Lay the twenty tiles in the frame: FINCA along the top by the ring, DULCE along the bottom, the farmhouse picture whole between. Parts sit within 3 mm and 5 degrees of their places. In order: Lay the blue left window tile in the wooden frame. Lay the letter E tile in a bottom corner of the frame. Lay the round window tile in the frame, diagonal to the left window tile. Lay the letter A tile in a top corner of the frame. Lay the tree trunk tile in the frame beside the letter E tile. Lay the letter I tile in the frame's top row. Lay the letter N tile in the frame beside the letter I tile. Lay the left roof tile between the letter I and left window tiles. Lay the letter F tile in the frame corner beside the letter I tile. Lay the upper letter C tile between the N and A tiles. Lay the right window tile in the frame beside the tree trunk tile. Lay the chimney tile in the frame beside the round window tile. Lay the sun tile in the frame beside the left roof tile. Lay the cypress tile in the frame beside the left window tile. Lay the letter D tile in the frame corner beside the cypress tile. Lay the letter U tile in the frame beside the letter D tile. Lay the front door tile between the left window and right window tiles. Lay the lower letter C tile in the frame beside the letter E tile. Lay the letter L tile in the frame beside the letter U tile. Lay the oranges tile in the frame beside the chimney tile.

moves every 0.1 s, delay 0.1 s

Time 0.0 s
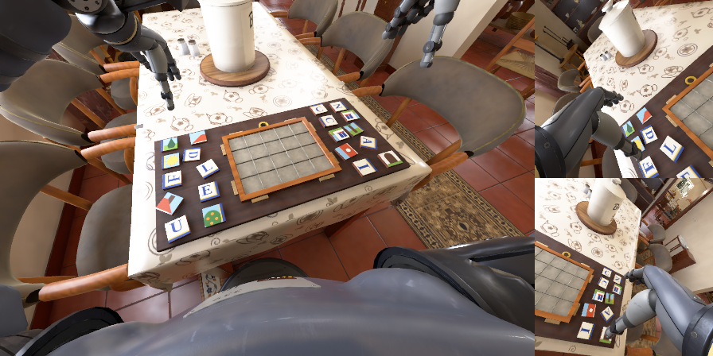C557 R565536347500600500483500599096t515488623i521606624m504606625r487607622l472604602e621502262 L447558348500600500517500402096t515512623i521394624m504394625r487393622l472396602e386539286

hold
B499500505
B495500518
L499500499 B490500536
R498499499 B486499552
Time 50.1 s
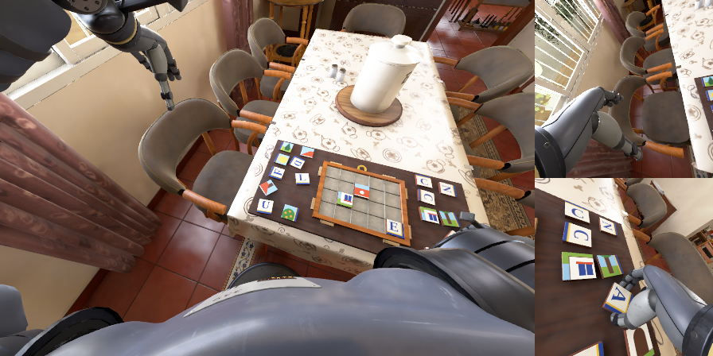C557 R663656286500600500582500557053t515511625i524579625m506579626r490540565l479539559e591614211 L447558348500600500517500402096t515512623i521394624m504394625r487393622l472396602e386539286

Rt501511499i499497500m500497499r500500497l501500497
hold
Ri499495499m500495499r500500497
Ri500494499m500494499r500500497l501500497
Rt500509499
Rr500500497
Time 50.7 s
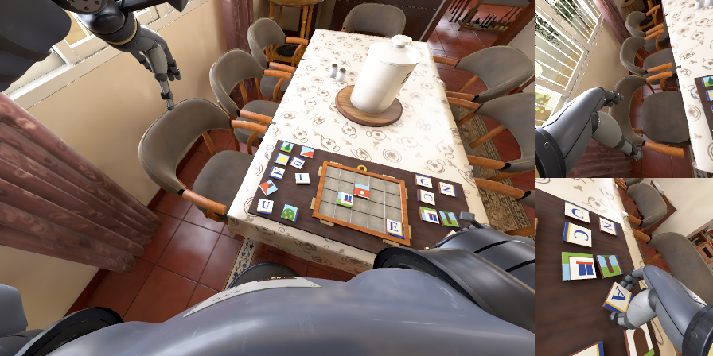C557 R663656286500600500582500557051t515513624i523579625m506579625r490540562l479539556e591614211 L447558348500600500517500402096t515512623i521394624m504394625r487393622l472396602e386539286

Rt500510499r500501497l500500498
R500499500
R500494500
R499489500r499501498l500501498
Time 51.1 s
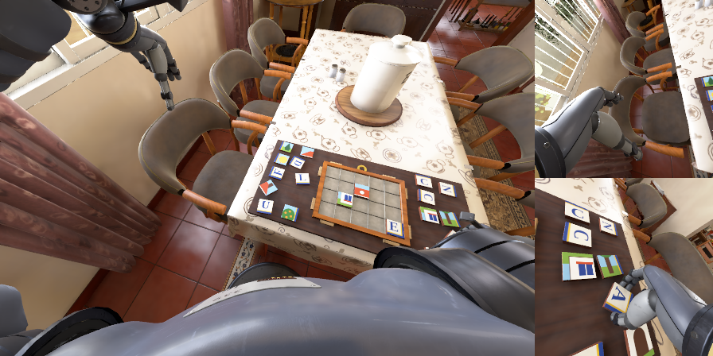C557 R663655286500600500582500557051t515512624i524578625m506578625r490541558l479539553e591614211 L447558348500600500517500402096t515512623i521394624m504394625r487393622l472396602e386539286

R498489502500495500500
R496492506500490500500
R494493510500485500500
R491493513500482501500r500502499l500501499
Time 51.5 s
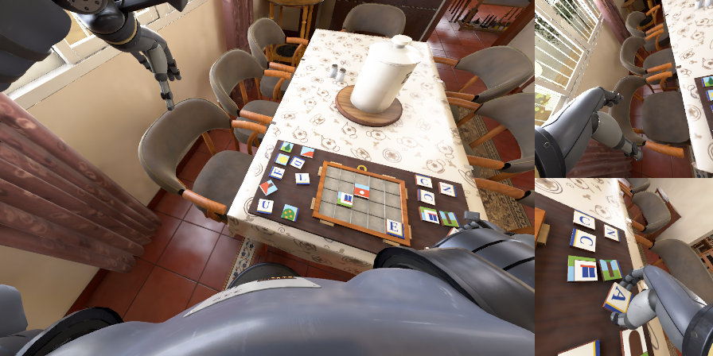C557 R661651288500600500576500564051t515512624i524578625m506578625r490541557l479540552e593612210 L447558348500600500517500402096t515512623i521394624m504394625r487393622l472396602e386539286

R489494515499481501500
R489494517499480500500
R488494517500480500500
R488494517500480501500
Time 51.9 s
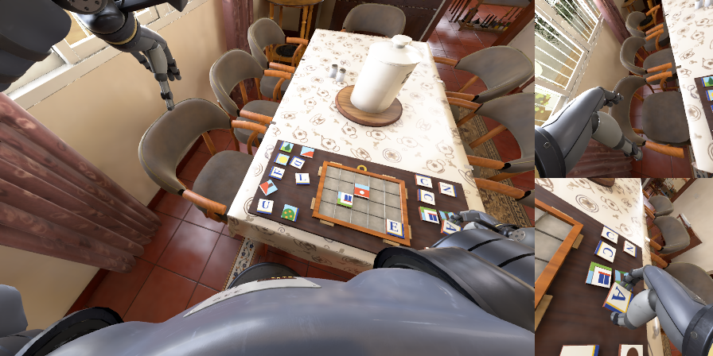C557 R657649294500600499558501581051t515512624i524578625m506578625r490543556l478541551e599607209 L447558348500600500517500402096t515512623i521394624m504394625r487393622l472396602e385539286

R488495516500480501500
R488495517500480500500
R488496517500481500500
R489496517499481501500
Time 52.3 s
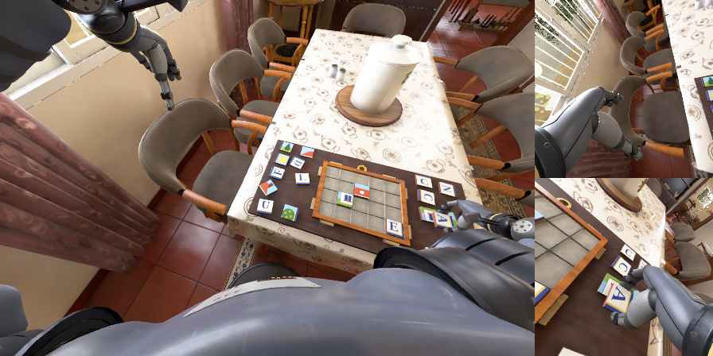C557 R652647302500600498528502596051t515512624i524578625m506578625r490543556l478541551e606602211 L447558348500600500517500402096t515512623i521394624m504394625r487393622l472396602e385539286

R489496516499480501500
R488496517500480500500
R488498517500481500500
R488498517500481500500
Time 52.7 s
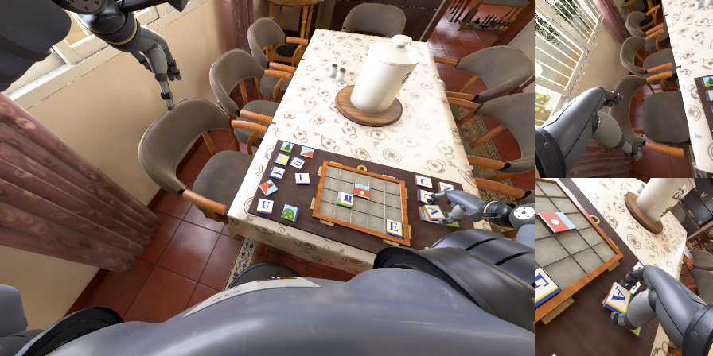C557 R647645309500600497499503600051t515512624i524578625m506578625r490543556l478541551e612599216 L447558348500600500517500402096t515512623i521394624m504394625r487393622l472396602e385539286

R488498517500480500500
R488499517499480500500
R488500517499481500500
R488500517500481500500
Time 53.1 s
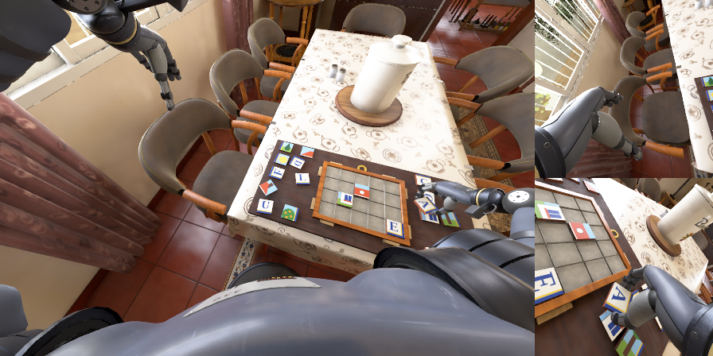C557 R642645315501600496474504596051t515512624i524578625m506578625r490543556l478541551e618596223 L447558348500600500517500402096t515512623i521394624m504394625r487393622l472396602e385539286

R488501517500480500500
R488501517499480500500
R488501517500481500500
R488501517500481500500
